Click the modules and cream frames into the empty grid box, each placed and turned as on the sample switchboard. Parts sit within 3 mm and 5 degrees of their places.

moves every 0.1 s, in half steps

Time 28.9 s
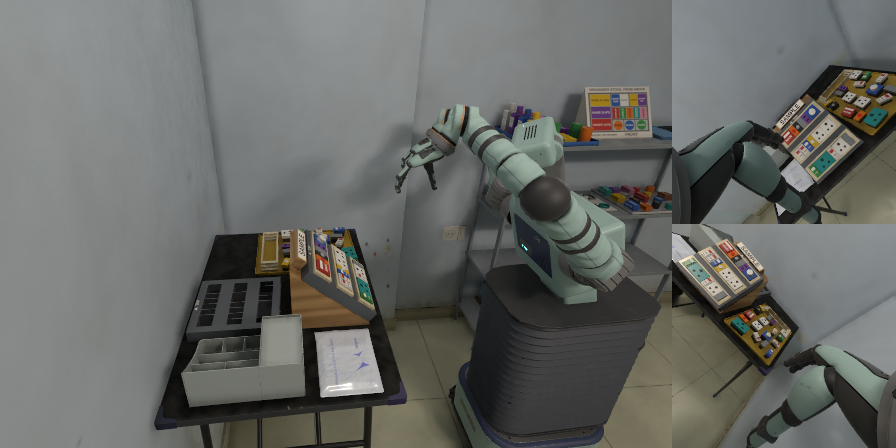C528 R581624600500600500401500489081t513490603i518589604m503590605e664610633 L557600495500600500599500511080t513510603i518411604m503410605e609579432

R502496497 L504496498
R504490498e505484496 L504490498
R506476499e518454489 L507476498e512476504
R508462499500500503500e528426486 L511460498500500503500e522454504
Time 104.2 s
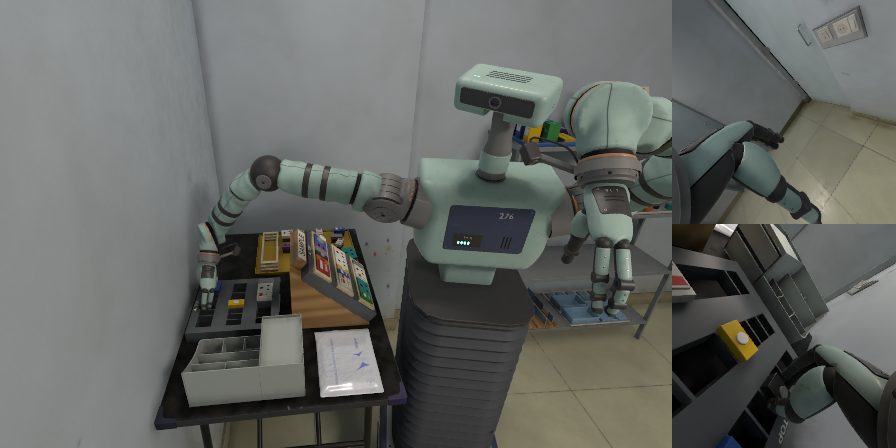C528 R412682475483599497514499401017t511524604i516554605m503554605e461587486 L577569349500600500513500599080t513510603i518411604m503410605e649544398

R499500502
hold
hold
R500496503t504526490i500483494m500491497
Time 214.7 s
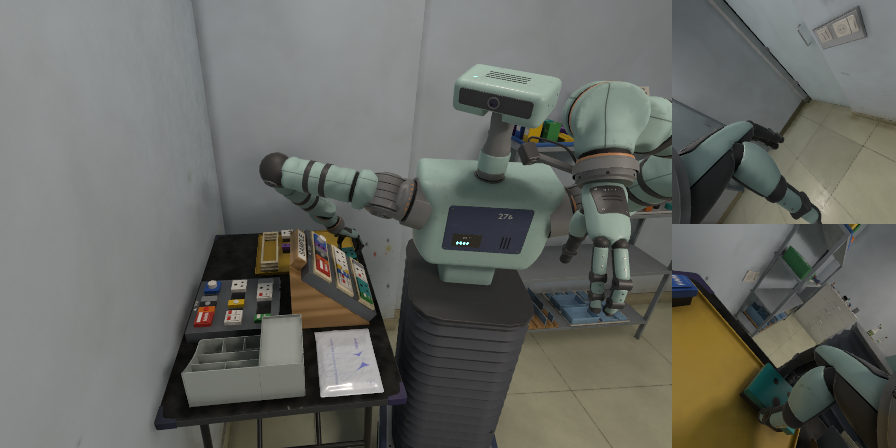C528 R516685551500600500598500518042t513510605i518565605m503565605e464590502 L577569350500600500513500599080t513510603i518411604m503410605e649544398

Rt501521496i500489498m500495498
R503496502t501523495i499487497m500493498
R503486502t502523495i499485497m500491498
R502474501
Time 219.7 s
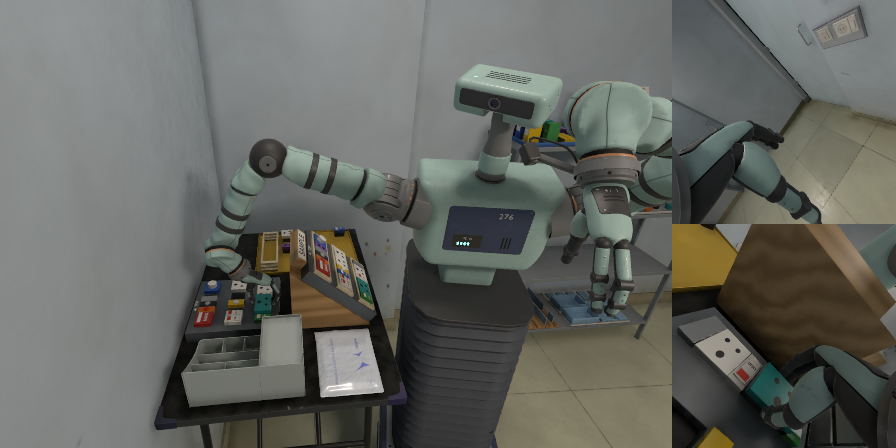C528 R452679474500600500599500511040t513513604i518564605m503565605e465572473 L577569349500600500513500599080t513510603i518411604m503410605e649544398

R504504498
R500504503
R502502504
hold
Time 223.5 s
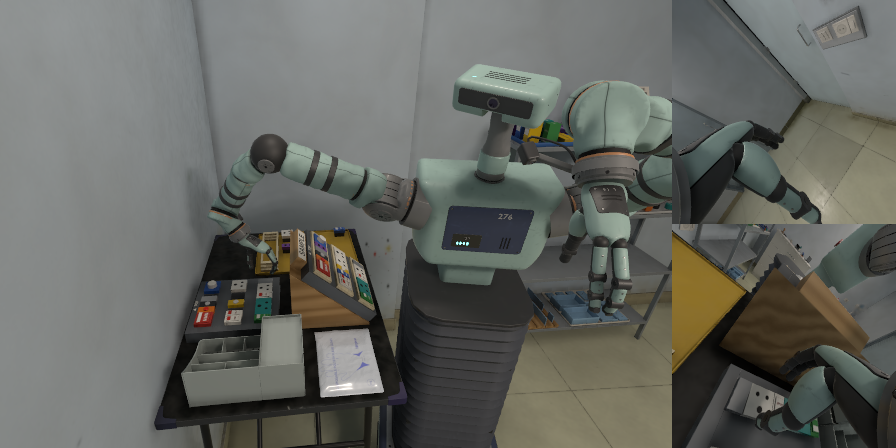C528 R448665501500600500595500470056t513505605i518573605m503573605e465570475 L577569350500600500513500599080t513510603i518411604m503410605e649544398

R496460622500558500500
R502462621500560500500
R508466623500562500500
R515470624500568500500
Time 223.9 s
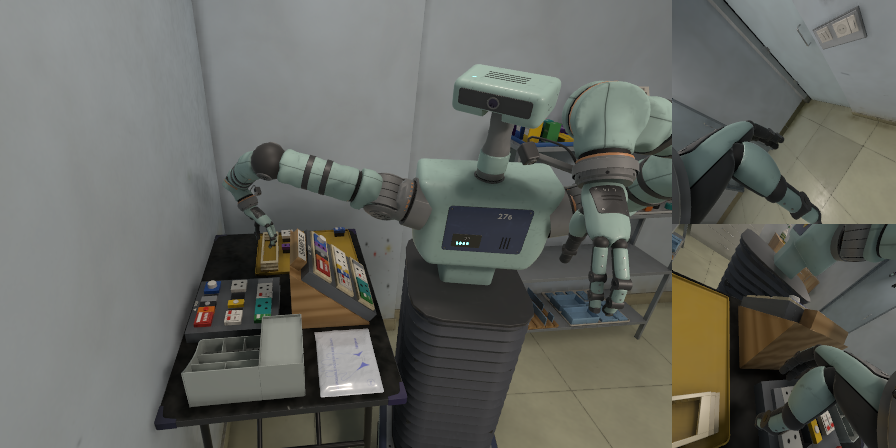C528 R448657528500600499572500431056t513505605i518573605m503573605e463580489 L577569350500600500513500599080t513510603i518411604m503410605e649544398

R522476624500572500500
R531482623502576501500
R542486621502580501500
R553494617500584500500
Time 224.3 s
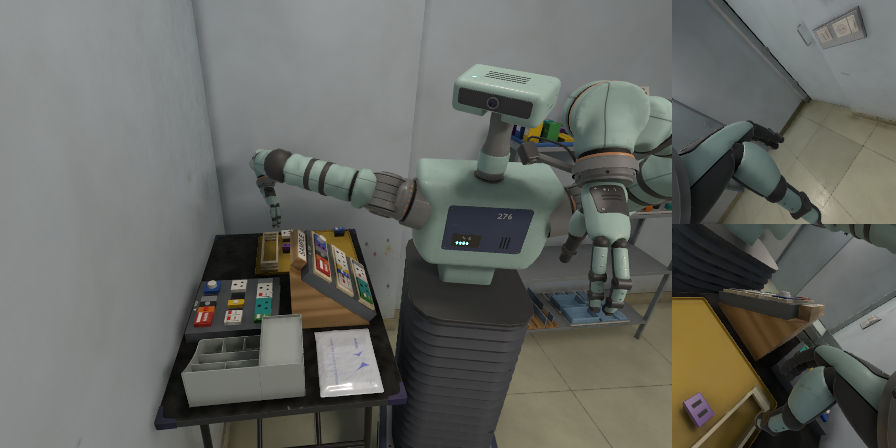C528 R453653554500600500523500403056t513505605i518573605m503573605e468590511 L577569350500600500513500599080t513510603i518411604m503410605e649544398

R563502612500588500500
R576514602500590500500
R586524592500590500500
R596532579500590500500
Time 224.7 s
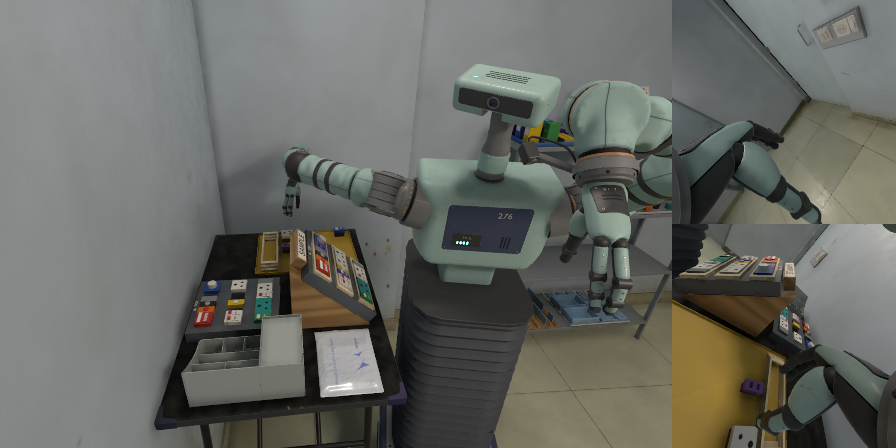C528 R468656577500600500458500409056t513505605i518573605m503573605e479598530 L577569350500600500513500599080t513510603i518411604m503410605e649545398

R603540567500588500500
R608548553500582500500
R608552543500576500500
R602554531500568500500e535562516
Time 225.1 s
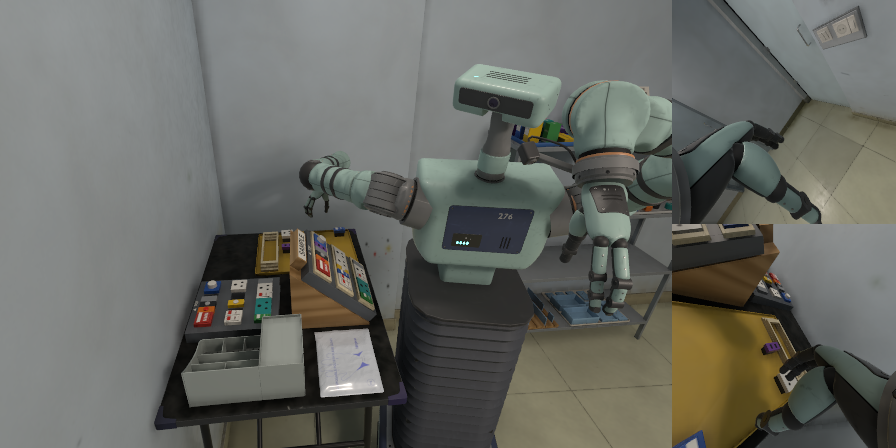C528 R491666589500600500412499452056t513505605i518573605m503573605e488608537 L577569350500600500513500599080t513510603i518411604m503410605e649545398

R592554521500560500500
R573554512501546498500
R552552507501530498500
R528542503500516500500
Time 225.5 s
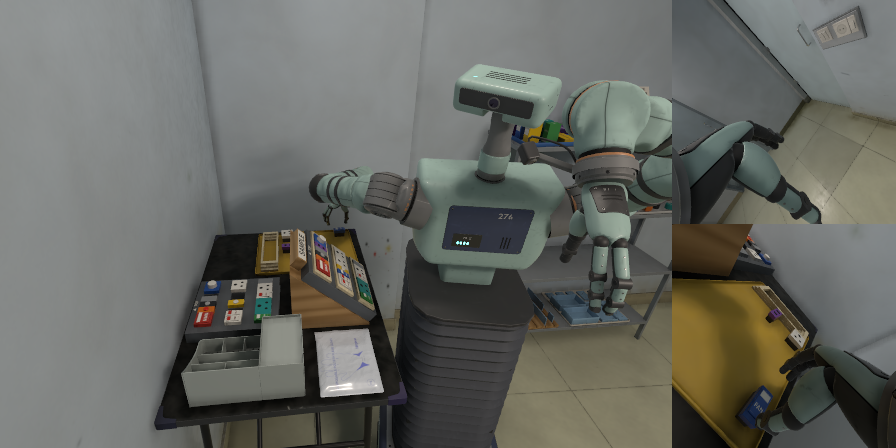C528 R507679593500600500401500485056t513505605i518573605m503573605e495620539 L577569350500600500513500599080t513510603i518411604m503410605e648545398

R509532502
R502524501
R503516500
R501506498
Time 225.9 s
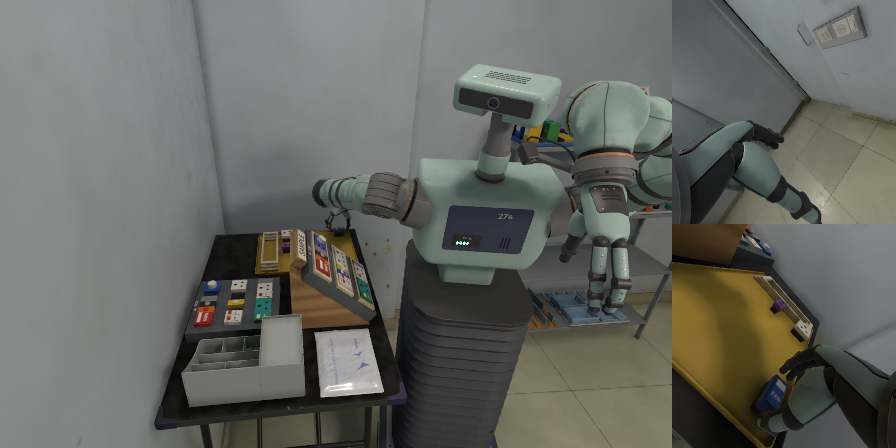C528 R508684593500600499401500488056t513505605i518573605m503573605e497623539 L577569350500600500513500599080t513510603i518411604m503410605e648545398

R500500500
hold
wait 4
Rt500505500i500495500m500495500
hold
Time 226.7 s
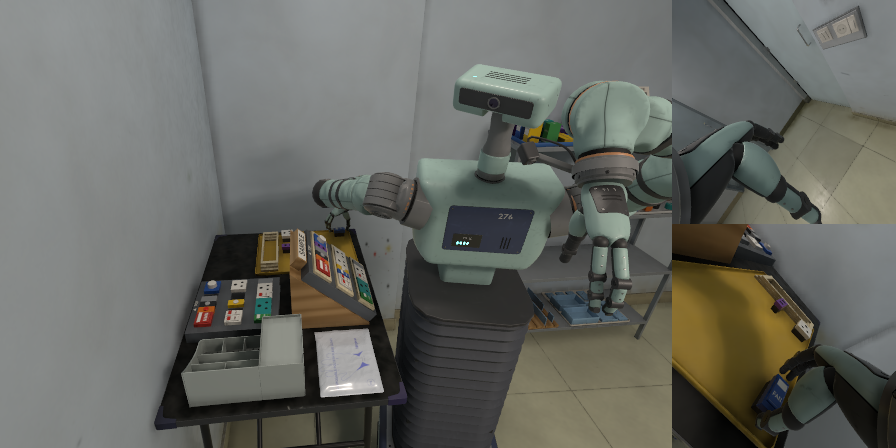C528 R508685593500600500401500488054t513506605i518572605m503573605e497623539 L577569350500600500513500599080t513510603i518411604m503410605e648545398

Ri500495500m500495500
Rt500504500i500495500m500495500
Rt500504500i500495500m500495500
Rt500504500i500495500m500495500
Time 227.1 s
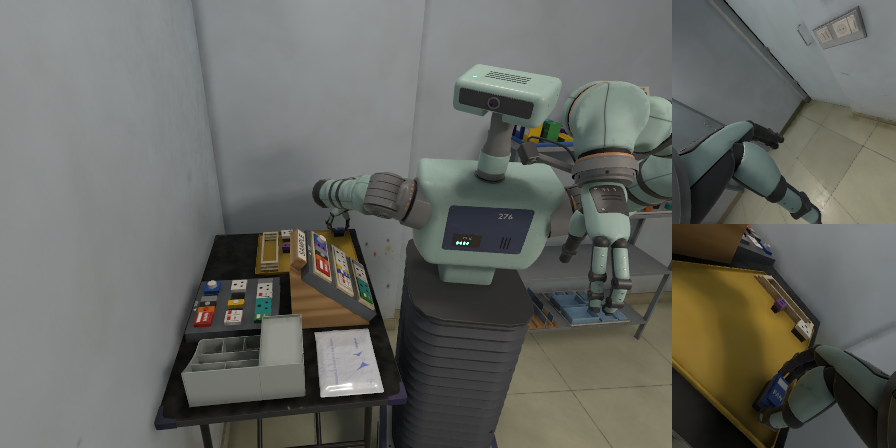C528 R508685593500600500401500488043t513510605i518566605m503566605e497623539 L577569350500600500513500599080t513510603i518411604m503410605e648545398

Rt499500500i499500500m500499500
Rt500508499i499496499m500498499
Rt501517497i499491498m500496498
Rt502523495i500486497m500493498
R503490500
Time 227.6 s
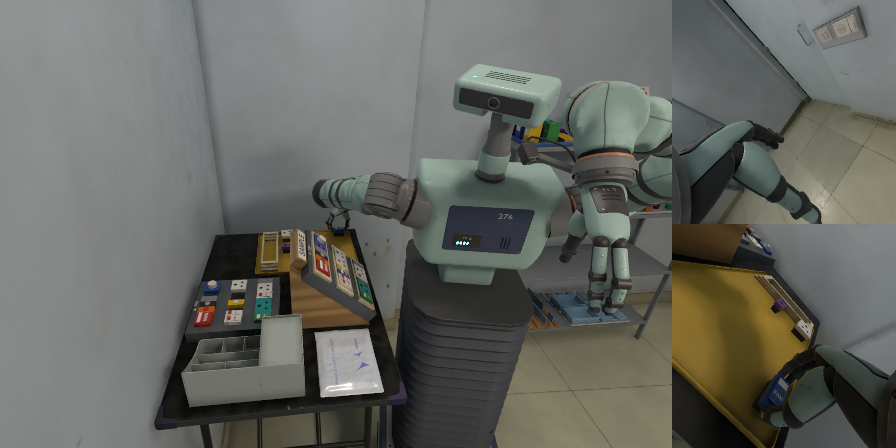C528 R508685593500600500401500488040t513512604i517565605m503565605e497623539 L577569350500600500513500599080t513510603i518411604m503410605e648545398

R503478500t501522495i500485497m501491498
R502470501
R502466501
R494454498
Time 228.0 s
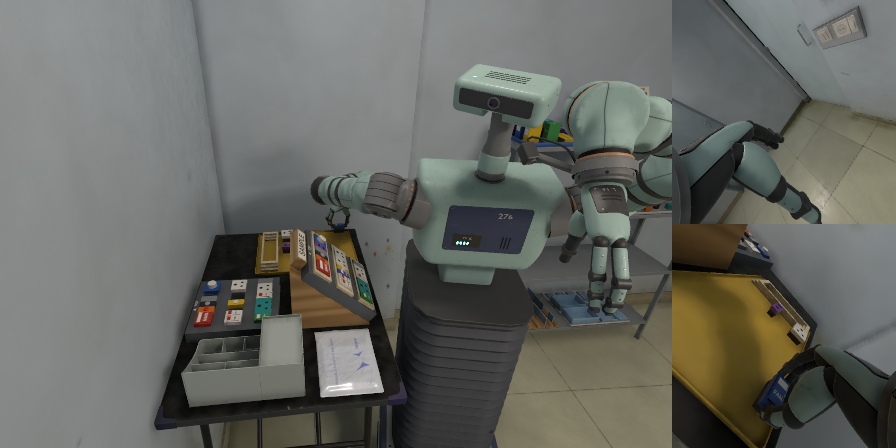C528 R508680593500600500401500488040t513513604i518565605m504565605e495620539 L577569350500600500513500599080t513510603i518411604m503410605e648545398

R477440490e467468490
R456432482500500500500e454466475
R438432473
R422436464
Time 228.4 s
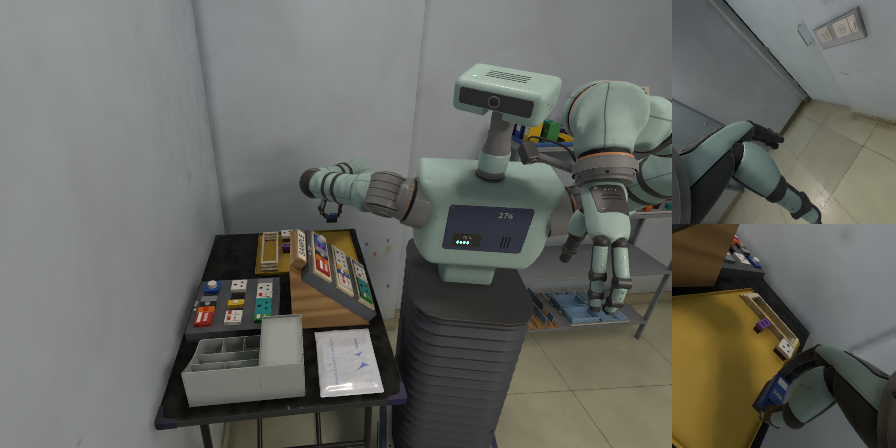C528 R498666589500600500401500488040t513513604i518565605m504565605e485612534 L577569350500600500513500599080t513510603i518411604m503410605e649544398

R413442455
R409450447
R411456441e442446427
R413460435e449442422
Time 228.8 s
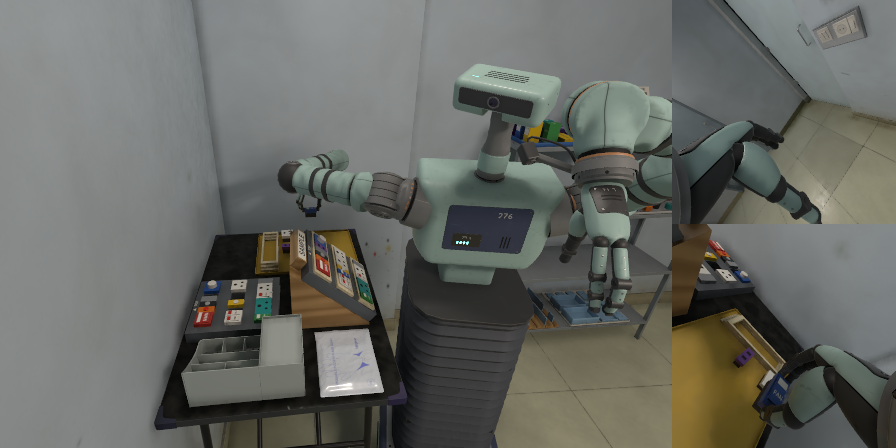C528 R478655577500600501401500488040t513513604i518565605m504565605e472601519 L577569350500600500513500599080t513510603i518411604m503410605e649544398

R415464429e457442418
R420470423e466432415
R424478418
R430484413
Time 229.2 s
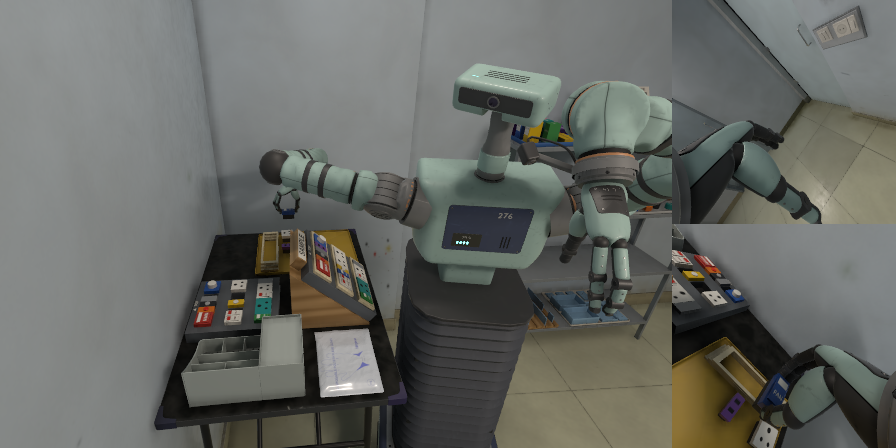C528 R460650560500600500401500488040t513513604i518565605m504565605e464586500 L577569350500600500513500599080t513510603i518411604m503410605e649544398

R437490408
R440498403499502502500
R447504401
R454508398
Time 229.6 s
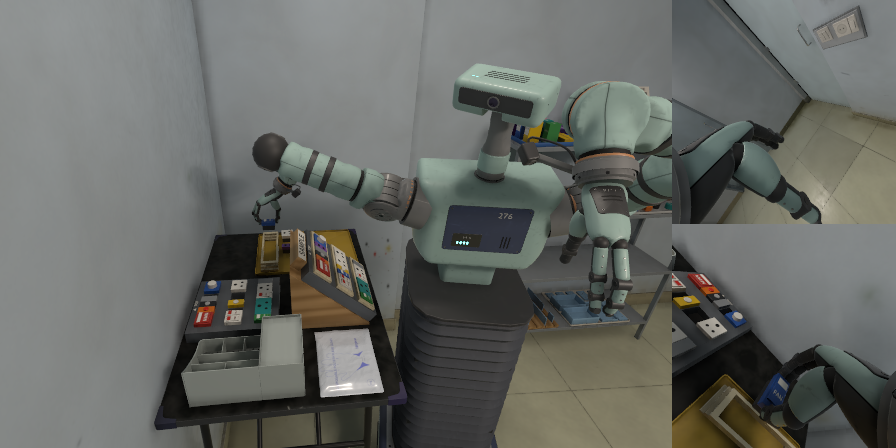C528 R447650538499600500401499489040t513513604i518564605m504565605e465570482 L577569349500600500513500599080t513510603i518411604m503410605e649544398

R458514396
R463520395
R469524394
R475528394
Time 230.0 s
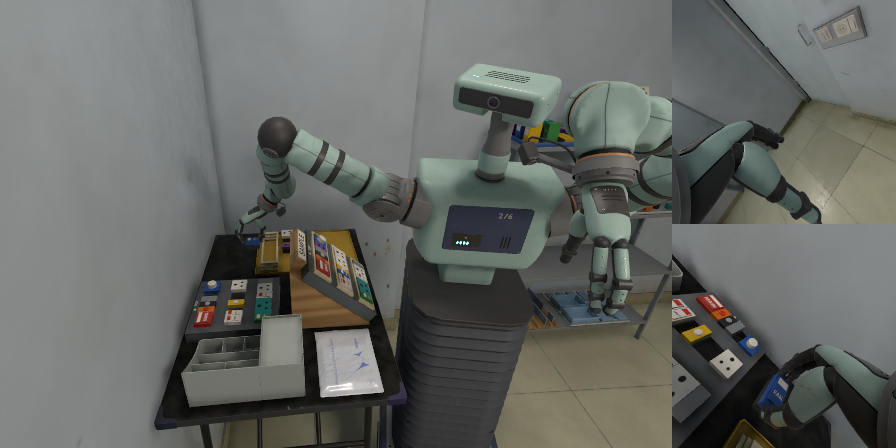C528 R438654514499600500401499489040t513513604i518564605m504565605e472559472 L577569350500600500513500599080t513510603i518411604m503410605e649544398

R480532393
R483534392
R486538395t502522495m499491498
R490538400498500499500
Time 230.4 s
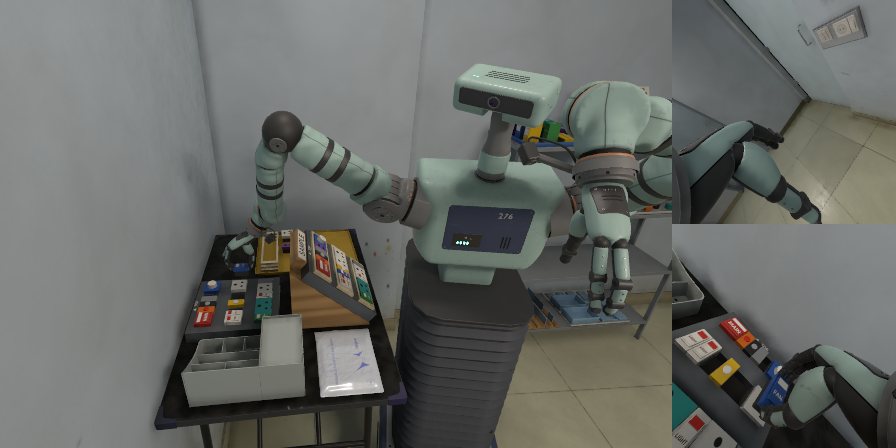C528 R434663490500600501401500489040t513513604i518565605m504565605e474555467 L577569350500600500513500599080t513510603i518411604m503410605e649544398

R492538407
R496536422
R499530442
R501520466
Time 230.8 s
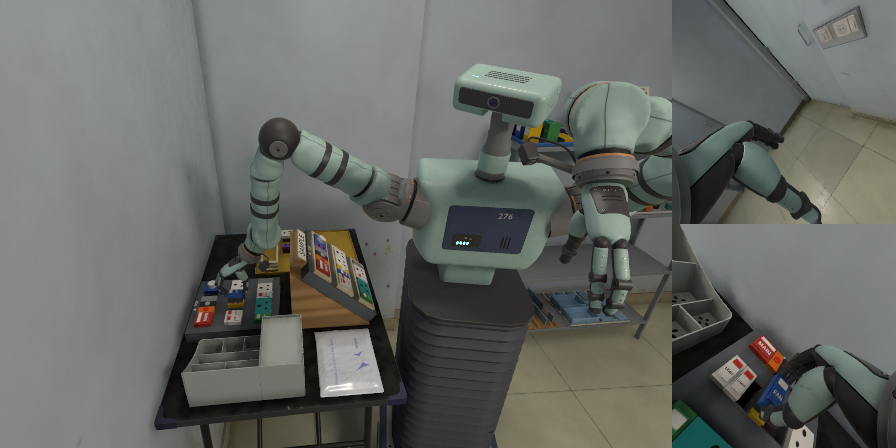C528 R432672472500600500401500489039t513513604i518565605m503565605e473559464 L577569349500600500513500599080t513510603i518411604m503410605e649544398

R502506487
hold
R502496504
hold
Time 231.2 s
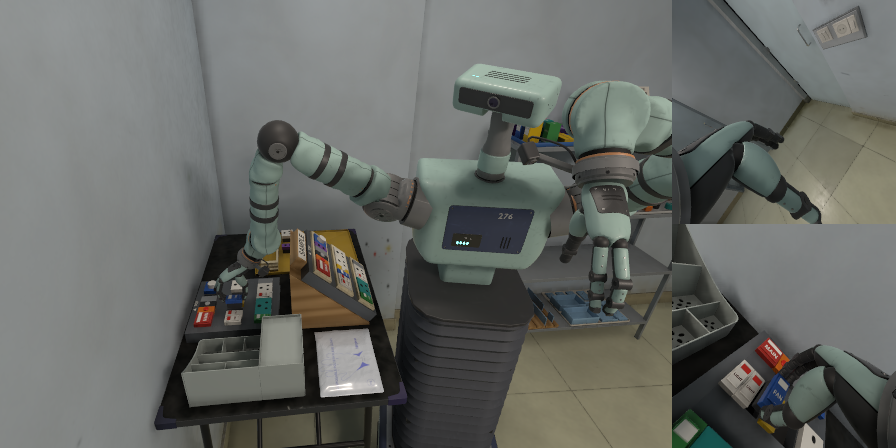C528 R432673471500600500401500489039t513513604i518565605m503565605e472559464 L577569350500600500513500599080t513510603i518411604m503410605e649544398

hold
hold
R502496501
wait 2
R500506503
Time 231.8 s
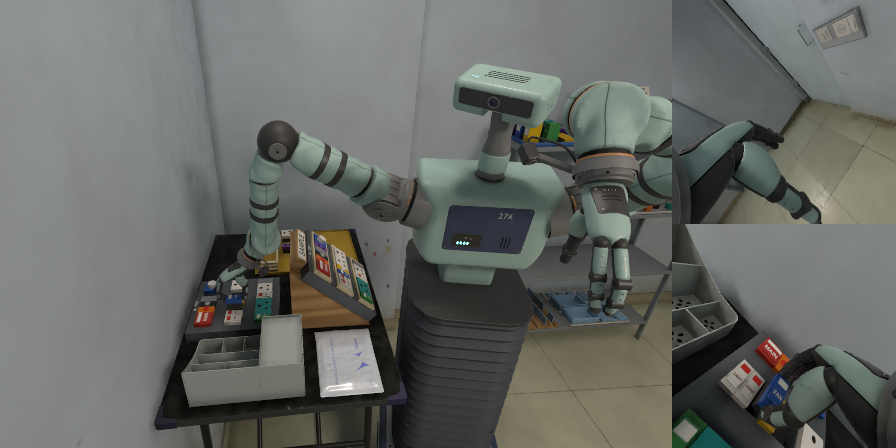C528 R432673471500600500401500489039t513513604i518565605m503565605e472559464 L577569350500600500513500599080t513510603i518411604m503410605e649544398

R499514504
R499516504
R500514503
R500510503
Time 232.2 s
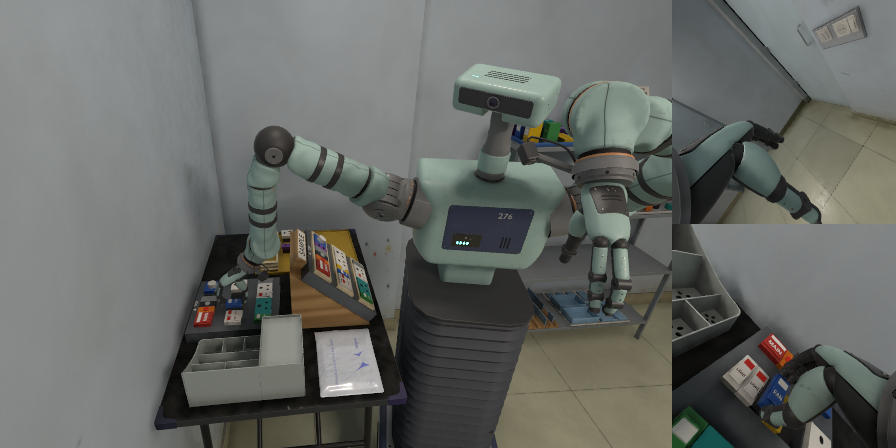C528 R432677471500600500401500489039t513513604i518565605m503565605e470563466 L577569350500600500513500599080t513510603i518411604m503410605e649544398

R502506501
R506502499502498501500
R507500498
R500500503500500500500t500522495
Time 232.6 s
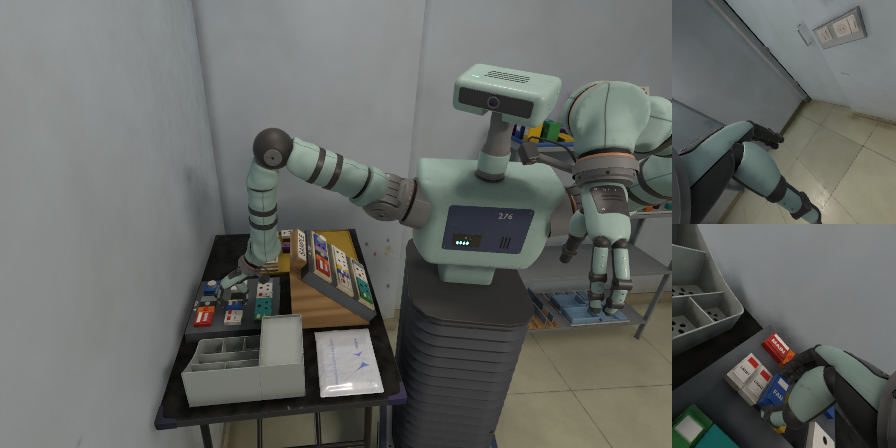C528 R432679471499600501401500488039t513513604i518565605m503565605e469564467 L577569350500600500513500599080t513510603i518411604m503410605e649544398

R497500508
R499502504
R504504501
hold
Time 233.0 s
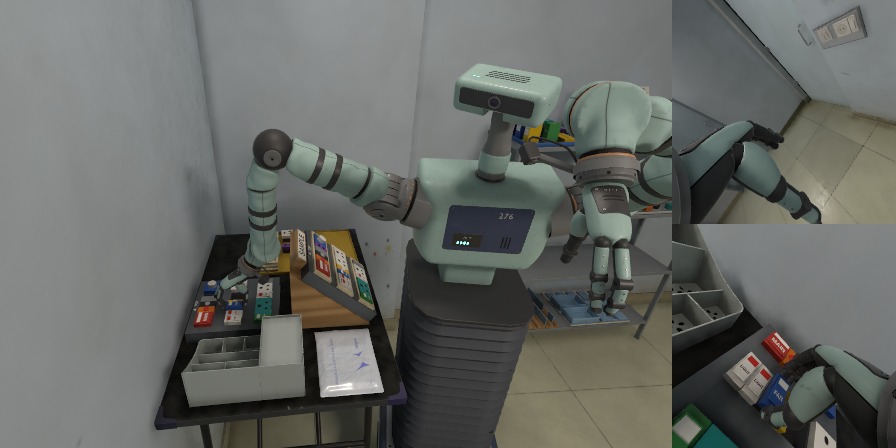C528 R432679471500600500401500488039t513512604i518564605m503564605e468565467 L577569350500600500513500599080t513510603i518411604m503410605e649544398

hold
hold
hold
R503508502t502532491i500480495m501489498
R503516502t503535489i499478494m501488497
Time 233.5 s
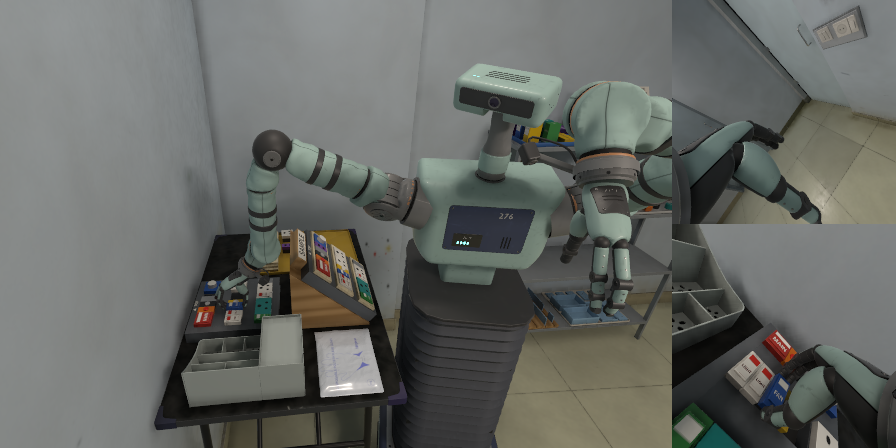C528 R432681471500600501401500488039t512513604i518564605m503565605e468566468 L577569350500600500513500599080t513510603i518411604m503410605e649544398

R500516503i499477494
R502516501
R502518501
R500522503
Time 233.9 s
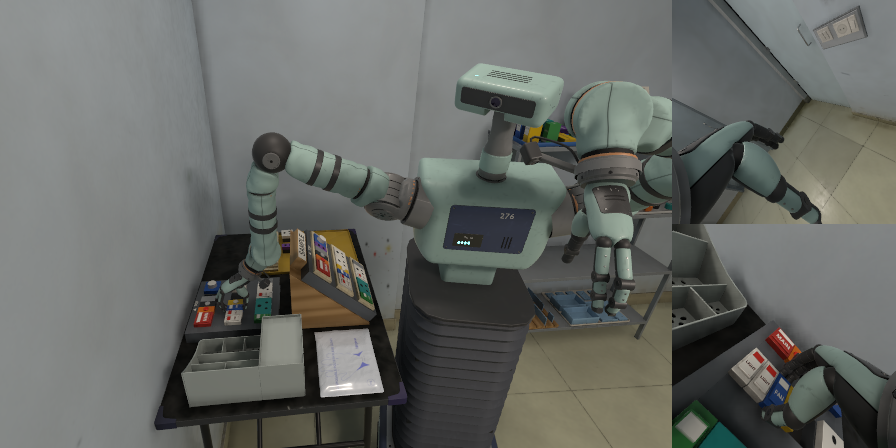C528 R432683471499600501401499488039t512513604i517564605m503564605e467568470 L578569350500600500513500599080t513510603i518411604m503410605e649544398

R500518503
hold
R500506503
R500498503
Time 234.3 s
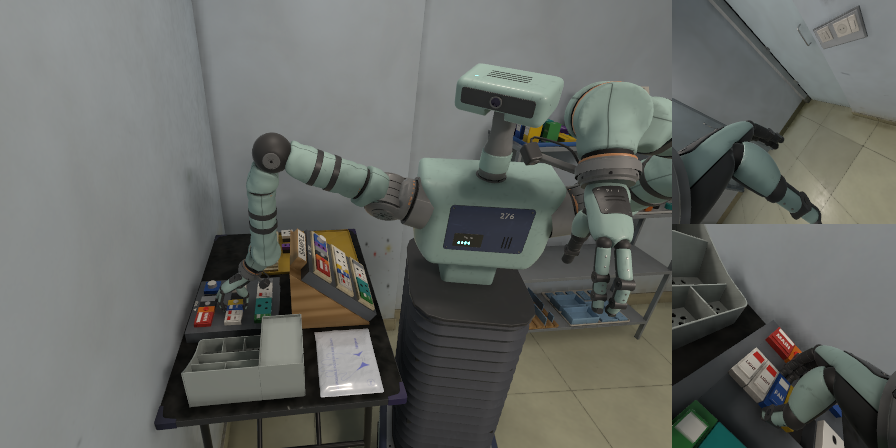C528 R432683471500600501401500488039t512513604i517564605m503564605e467568470 L578569350500600500513500599080t513510603i518411604m503410605e649544398

R500498503
hold
R503498502
hold
Rt502527493i500483496m500491498
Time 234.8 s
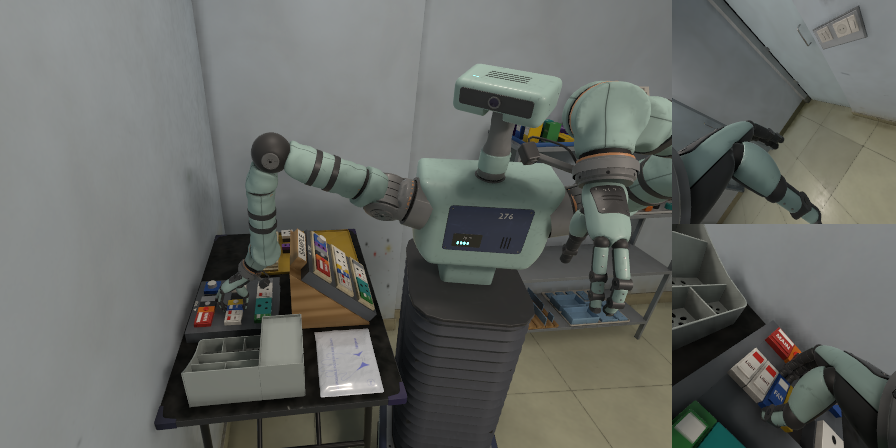C528 R432682471500600500401500488039t512513604i517564605m503564605e467567469 L577569350500600500513500599080t513510603i518411604m503410605e649544398

R502498501t501509499i500494499m500497499
R502496501t500499500i500501500m500501500
Rt500499500m500501500
R502496501t500498500i500502500m500502500
R502494501t500498500i500502500m500502500
R503492502t500494500i500506500m500505500
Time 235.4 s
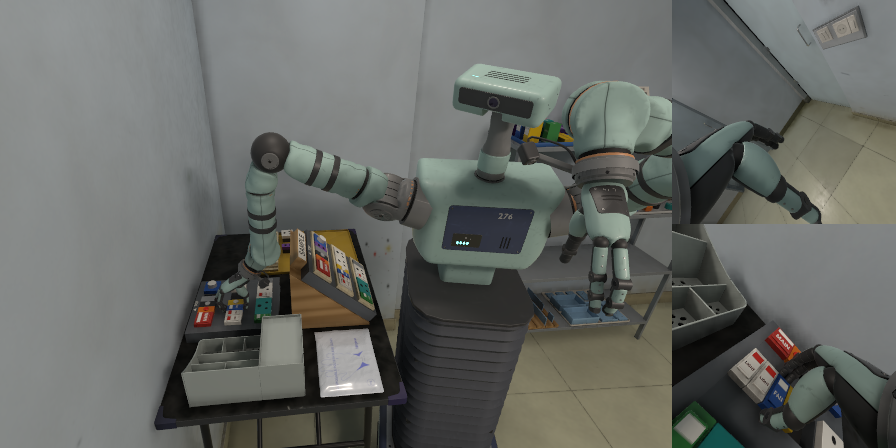C528 R432682471500600500401500488045t512509604i518567605m503567605e467567469 L577569350500600500513500599080t513510603i518411604m503410605e649544398

R503484502t500491500i500511500m500510500
R502474501t500489500i500513500m500513500
R502468501i500509500m500509500
R502464507t501496500
